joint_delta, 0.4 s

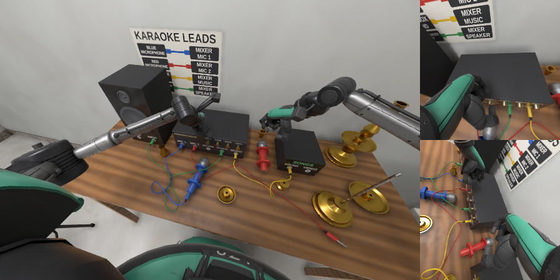R joints 70 48 -67 103 76 -67 1, 499 -109 224, -7 -7 -100, 64 76 -10, 17, tips 17 24 107, 17 69 108, 7 44 74, -10 40 66, -22 39 59. L joints 46 47 -54 112 37 -74 90, 514 129 166, 4 -43 -90, -88 -44 17, 18, tips 17 -24 107, 17 -70 108, 6 -44 74, -10 -40 66, -21 -39 59. Torso joints 320. Base. Head 14 45. Camera 102 20 595, 65 17 -74, 24 -97 -1

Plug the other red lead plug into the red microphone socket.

R500500500498501500499499t500500500i499501500m500500499r500500499l500500500 L513499501496528520439501t500501499i500500500m500500500r500500500l500500500 B500500500
